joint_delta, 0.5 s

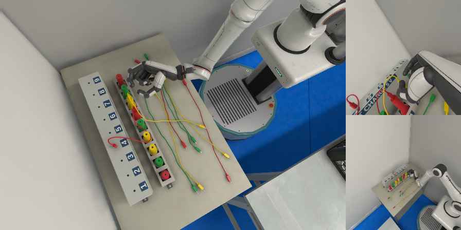R joints 5 51 113 38 -76 90, 790 -82 146, 90 29 -32, 34 -93 13, 8, tips 25 46 155, 25 88 157, 9 61 102, -14 58 87, -31 56 79. Torso joints 580. Base. Camera 849 273 891, -20 -25 -95, -89 45 7

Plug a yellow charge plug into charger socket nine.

R599448567151524464501t499500500i501500500m500500504r500499507l501499506 B500500500
